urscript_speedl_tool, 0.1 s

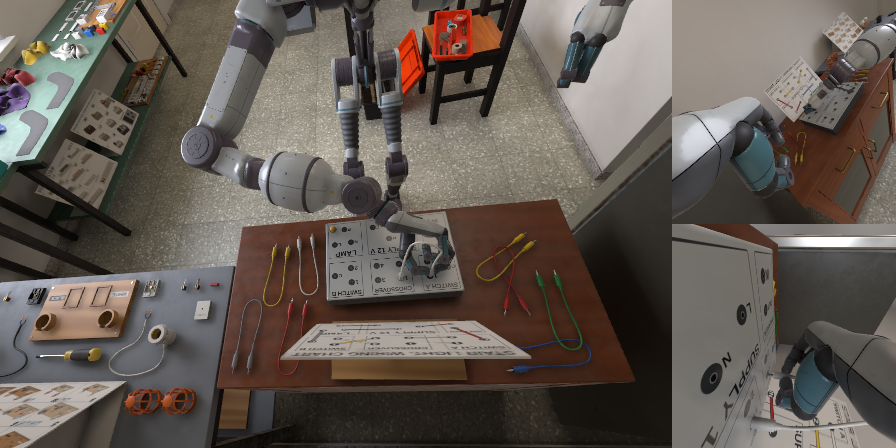R 117 718 252, 16 50 -85, 99 -12 12, 0, tips 23 43 133, 27 67 136, 9 55 78. L 396 477 563, -7 98 -16, 47 17 86, 8, tips 24 -38 133, 26 -78 135, 9 -54 93. Base. Camera 799, -14 86 49, 99 16 0

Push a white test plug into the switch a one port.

speedl(in_tool([0.000, 0.000, 0.000, 0.00, 0.00, 0.00]), a=5) # right
rq_move(255) # right
set_thumb([0.000, 0.000, 0.000]) # right
set_index([0.000, 0.000, 0.000]) # right
set_middle([0.000, 0.000, 0.000]) # right
speedl(in_tool([0.000, 0.000, 0.000, 0.00, 0.00, 0.00]), a=5) # left
rq_move(238) # left
set_thumb([0.000, 0.000, 0.000]) # left
set_index([0.000, 0.000, 0.000]) # left
set_middle([0.000, 0.000, 0.000]) # left
set_base([0.000, 0.000, 0.00])
